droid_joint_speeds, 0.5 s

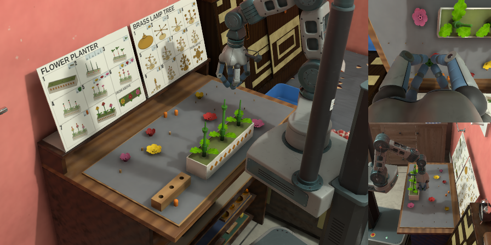R joints 60 -74 7 120 1 53 -44, 454 -70 188, 1 0 -100, 55 84 0, 16, tips 0 -18 157, 17 0 157, 0 17 157, -18 0 157. Torso joints 585. Camera -588 1130 1089, 61 -56 -57, -67 -74 1

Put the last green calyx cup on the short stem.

[-0.07, -0.45, -0.54, 0.40, 0.00, 0.14, 0.52, 0.91, 0.000, 0.000, 0.000, 0.000, 0.000, 0.000, 0.000, 0.000, 0.000, 0.000, 0.000, 0.000, 0.000]
